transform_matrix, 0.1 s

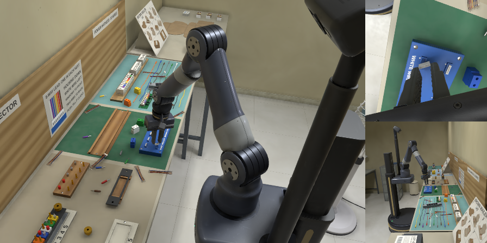R 386 -282 62, 9 1 -100, 84 54 8, 17. Base. Camera 175 736 922, 9 -80 -59, -98 -16 8
matrix: -0.539 0.838 0.089 0.386 0.842 0.540 0.014 -0.282 -0.037 0.082 -0.996 0.062; gripper: 0.017
base: 0.000 0.000 0.000

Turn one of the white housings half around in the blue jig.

matrix: -0.133 0.990 0.049 0.384 0.991 0.132 0.016 -0.283 0.009 0.051 -0.999 0.062; gripper: 0.000
